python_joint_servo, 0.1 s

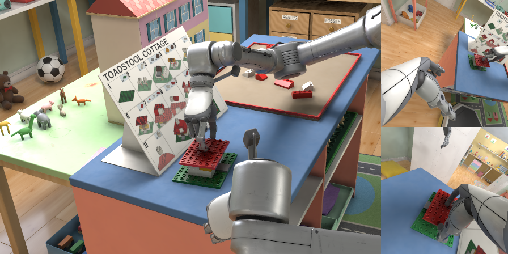R joints 44 42 -29 104 80 -78 -10, 636 -140 58, -12 9 -99, 43 90 3, 34, tips 14 16 125, 17 85 126, 7 48 68, -11 46 61. L joints 51 69 -41 75 -62 81 -157, 602 299 176, -53 -63 -57, -83 25 50, 104, tips 9 10 133, 25 -112 135, 6 -113 135, -11 -113 131. Torso joints 592. Base. Camera 719 974 716, -3 -88 -48, -100 7 -7
right.servo_j([0.771, 0.737, -0.514, 1.820, 1.398, -1.363, -0.182])
right.gripper.move(0.034)
right.move_thumb(0.014, 0.016, 0.125)
right.move_index(0.017, 0.085, 0.126)
right.move_middle(0.007, 0.048, 0.068)
right.move_ring(-0.011, 0.046, 0.061)
left.servo_j([0.889, 1.197, -0.715, 1.302, -1.080, 1.417, -2.740])
left.gripper.move(0.104)
left.move_thumb(0.009, 0.010, 0.133)
left.move_index(0.025, -0.112, 0.135)
left.move_middle(0.006, -0.113, 0.135)
left.move_ring(-0.011, -0.113, 0.131)
torso.move(0.592)
base.move(0.000, 0.000, 0.000)

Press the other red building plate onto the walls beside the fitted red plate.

right.servo_j([0.768, 0.734, -0.520, 1.810, 1.395, -1.364, -0.186])
right.gripper.move(0.019)
right.move_thumb(0.014, 0.020, 0.125)
right.move_index(0.017, 0.081, 0.126)
right.move_middle(0.007, 0.048, 0.070)
right.move_ring(-0.011, 0.045, 0.062)
left.servo_j([0.893, 1.195, -0.716, 1.298, -1.081, 1.420, -2.740])
